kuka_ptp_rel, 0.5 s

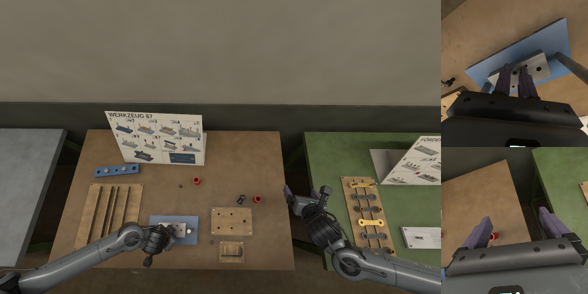R joints 9 73 -82 135 46 -58 -125, 311 -301 235, 62 -10 -78, -15 -99 0, 94. L joints -3 52 -61 113 -39 -58 68, 147 218 61, 0 0 -100, 62 79 0, 20. Torso joints 724. Base. Head 0 69. Camera 216 0 951, 36 0 -93, 0 -100 0

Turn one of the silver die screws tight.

R: PTP_REL {A1 -0.02, A2 -0.04, A3 -0.02, A4 0.00, A5 0.08, A6 0.00, A7 -0.08}
L: PTP_REL {A1 -2.92, A2 -0.78, A3 3.63, A4 -0.01, A5 -0.15, A6 -0.59, A7 9.99}
L: GRIP(0.0)
